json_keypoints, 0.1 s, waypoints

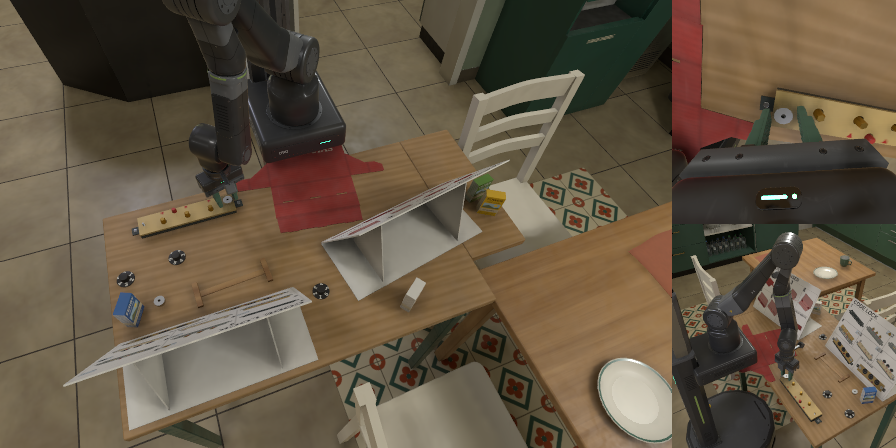R 247 -262 837, 0 0 -100, 28 -96 0, 36. Base. Camera 967 -253 1770, -49 23 -84, 36 93 4
{"arm": {"points": [247.6, -262.2, 957.5, 239.5, -235.3, 837.5, 255.1, -289.1, 837.4]}, "base": [0.0, 0.0, 0.000]}

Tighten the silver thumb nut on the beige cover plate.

{"arm": {"points": [247.5, -262.1, 955.3, 225.0, -244.6, 835.4, 269.0, -279.3, 835.2]}, "base": [-0.1, 0.0, -0.001]}
